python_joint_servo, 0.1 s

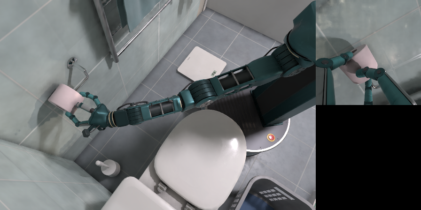R joints -10 73 25 -27 -26 90, 895 11 267, 80 -59 10, -55 -65 52, 69, tips 0 -51 152, -21 -12 134, -46 26 153. Torso joints 175. Camera 632 354 988, -6 -37 -93, -99 16 1
arm.servo_j([-0.170, 1.272, 0.428, -0.478, -0.446, 1.563])
arm.gripper.move(0.069)
arm.move_thumb(0.000, -0.051, 0.152)
arm.move_index(-0.021, -0.012, 0.134)
arm.move_middle(-0.046, 0.026, 0.153)
torso.move(0.175)

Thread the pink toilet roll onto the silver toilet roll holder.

arm.servo_j([-0.180, 1.266, 0.452, -0.623, -0.514, 1.719])
arm.gripper.move(0.054)
arm.move_thumb(-0.001, -0.028, 0.148)
arm.move_middle(-0.007, 0.018, 0.144)
